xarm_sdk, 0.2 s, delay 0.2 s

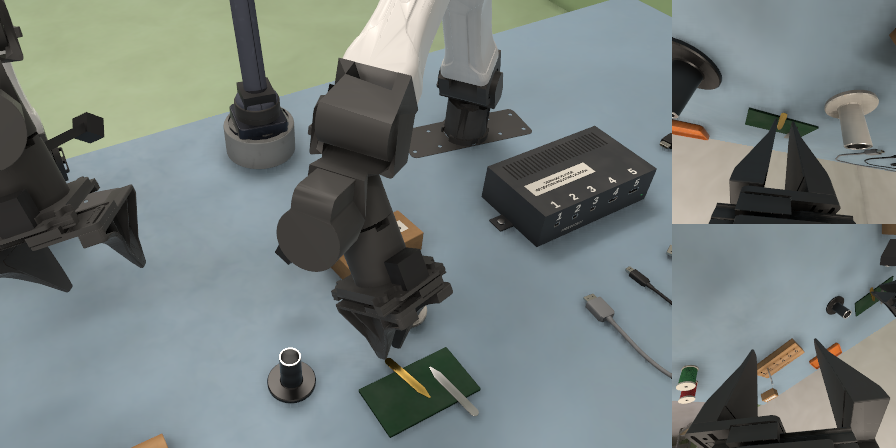R 294 -225 121, 38 21 -90, 18 94 30, 75. L 402 32 27, 50 21 -84, -38 93 1, 18. Camera 782 -158 594, -69 24 -69, 33 95 1
right.set_servo_cartesian([294.5, -224.7, 121.2, 161.8, 18.8, 163.2])
right.set_gripper_position(850)
left.set_servo_cartesian([402.3, 31.7, 27.4, 179.6, 32.7, -158.2])
left.set_gripper_position(203)

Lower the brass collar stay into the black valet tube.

left.set_servo_cartesian([405.9, 31.8, 20.2, 179.6, 33.4, -156.8])
